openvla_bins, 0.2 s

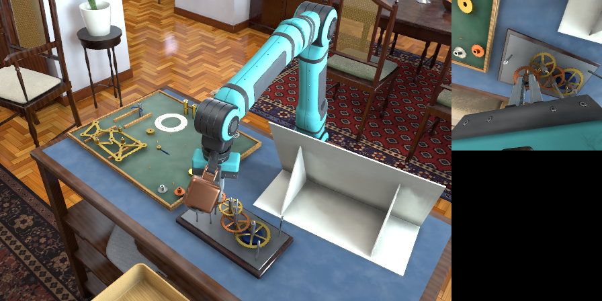R -26 108 1031, -3 79 61, 99 10 -8, 11. Base. Camera 820, 3 -79 -61

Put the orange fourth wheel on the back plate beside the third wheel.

127 131 130 128 128 128 0 128 128 128
